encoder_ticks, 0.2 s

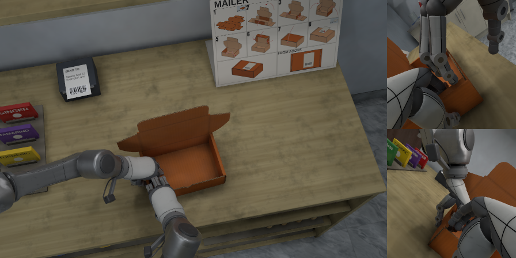R joints 15 18 -56 127 -18 -88 52, 490 -34 80, 24 3 -97, 96 17 24, 72, tips 11 7 134, 25 95 135, 6 95 135, -11 95 131. L joints 79 36 -112 81 -40 21 114, 575 -9 24, 0 0 -100, -7 100 0, 4, tips 17 -42 132, 25 -62 134, 6 -62 133, -11 -62 131. Torso joints 755. Base. Camera 162 -68 1298, 40 -8 -91, -20 -98 0
2219,2254,1409,3492,1839,1047,2634,72,11,7,134,25,95,135,6,95,135,-11,95,131,2950,2459,778,2970,1589,2282,3343,4,17,-42,132,25,-62,134,6,-62,133,-11,-62,131,755,0,0,2048

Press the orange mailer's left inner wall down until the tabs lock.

2215,2255,1411,3479,1845,1058,2638,72,11,7,134,25,95,136,6,95,135,-11,96,131,2945,2456,777,2964,1588,2281,3340,0,8,-65,121,23,-52,130,6,-53,129,-11,-57,129,754,0,0,2048
